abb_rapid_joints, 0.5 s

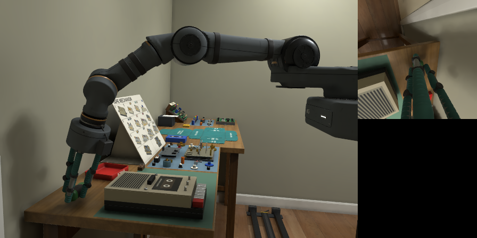R joints 0 -17 80 46 -24 45 -113, 783 135 43, 30 -4 -95, 76 61 21, 40. Torso joints 840. Base. Camera 399 845 350, 14 -98 -13, -99 -15 3
MoveAbsJ [0.0,-17.3,79.9,46.0,-24.0,44.9,-113.1], vmax, fine, tool0;
g_MoveTo 39.7;
Set_torso [839.9];
Set_base [0.0,0.0,0.0];

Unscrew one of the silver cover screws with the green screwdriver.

MoveAbsJ [0.2,-22.3,68.9,57.7,-49.3,62.1,-60.0], vmax, fine, tool0;
g_MoveTo 14.2;
